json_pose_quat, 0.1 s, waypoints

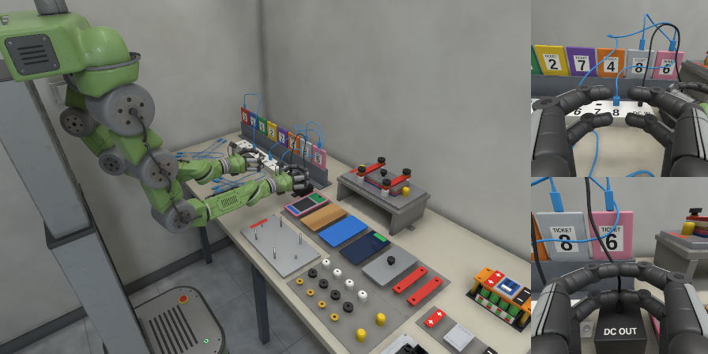R 675 -134 884, 100 -2 -5, -2 -100 1, 0, tips 19 -6 130, 18 5 131, -18 7 131, -18 -8 131. L 568 18 927, 99 -2 -10, -1 -100 2, 15, tips 18 16 130, 18 -15 131, -18 -15 130, -18 15 131. Base. Camera -26 -951 1557, 45 71 -54, 83 -56 -5
{"right": {"position": [0.675, -0.134, 0.884], "rotation": [0.011, 0.723, -0.003, 0.691], "gripper": 0.000, "thumb": [0.019, -0.006, 0.130], "index": [0.018, 0.005, 0.131], "middle": [-0.018, 0.007, 0.131], "ring": [-0.018, -0.008, 0.131]}, "left": {"position": [0.568, 0.018, 0.927], "rotation": [0.013, 0.742, 0.001, 0.670], "gripper": 0.015, "thumb": [0.018, 0.016, 0.130], "index": [0.018, -0.015, 0.131], "middle": [-0.018, -0.015, 0.130], "ring": [-0.018, 0.015, 0.131]}, "base": [0.000, 0.000, 0.000]}

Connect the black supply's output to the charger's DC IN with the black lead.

{"right": {"position": [0.675, -0.134, 0.887], "rotation": [0.011, 0.721, -0.003, 0.692], "thumb": [0.019, 0.002, 0.126], "index": [0.018, -0.008, 0.123], "middle": [-0.018, -0.006, 0.123], "ring": [-0.018, 0.004, 0.123]}, "left": {"position": [0.567, 0.018, 0.928], "rotation": [0.013, 0.742, 0.002, 0.671], "index": [0.018, -0.016, 0.131], "ring": [-0.018, 0.016, 0.131]}, "base": [0.000, 0.001, 0.000]}
